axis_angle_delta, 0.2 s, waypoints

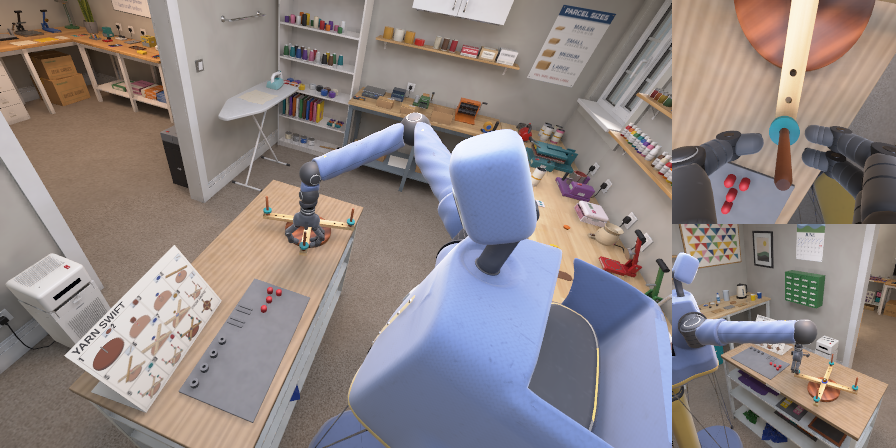R 698 -285 128, -1 2 -100, -77 -64 -1, 46, tips 0 -35 159, 15 33 160, -15 33 160. Base. Camera 89 475 1093, 40 -65 -65, -78 -61 13

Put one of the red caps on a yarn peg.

position: 0.0 0.0 1.7; rotation: -0.29 0.84 -0.45 0.1; gripper: 4.6; thumb: 0.0 0.0 0.0; index: 0.0 0.0 0.0; middle: 0.0 0.0 0.0
